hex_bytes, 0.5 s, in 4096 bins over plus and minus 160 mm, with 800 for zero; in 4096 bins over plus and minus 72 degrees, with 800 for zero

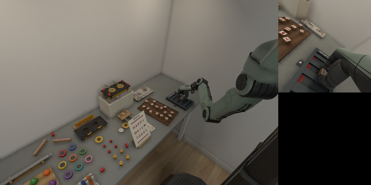R 448 888 1080, 0 100 0, -69 0 73, 9, tips 20 36 148, 21 75 150, 8 53 76, -13 51 68. Base. Camera 931, 3 62 79, 100 -5 0

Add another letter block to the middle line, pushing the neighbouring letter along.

7FF800807800800800E407F57B680F7F985D80F800800800800800800800800800
